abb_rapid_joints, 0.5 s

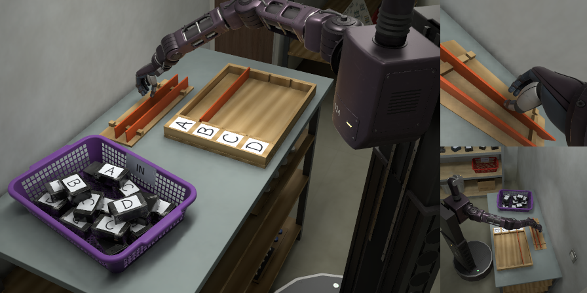R joints 87 70 -122 62 73 -29 52, 500 -571 69, 0 0 -100, 78 -62 0, 17, tips 13 25 105, 17 54 105, 3 54 105, -10 54 102, -23 56 92. Torso joints 727. Base. Camera 606 836 924, -19 -77 -61, -97 23 1
MoveAbsJ [86.6,69.6,-121.9,61.9,73.2,-29.2,51.9], vmax, fine, tool0;
g_MoveTo 16.9;
Set_thumb [12.8,24.5,104.7];
Set_index [17.4,54.0,105.3];
Set_middle [3.0,54.1,104.7];
Set_ring [-10.5,54.4,102.4];
Set_little [-23.2,55.9,91.9];
Set_torso [727.3];
Set_base [0.0,0.0,0.0];

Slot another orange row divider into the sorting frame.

MoveAbsJ [81.1,66.9,-121.7,58.3,73.4,-24.9,54.0], vmax, fine, tool0;
g_MoveTo 17.2;
Set_thumb [13.0,24.5,104.8];
Set_index [17.4,54.5,104.8];
Set_ring [-10.5,54.5,102.4];
Set_little [-23.1,55.2,91.9];
Set_base [0.1,-0.1,0.0];
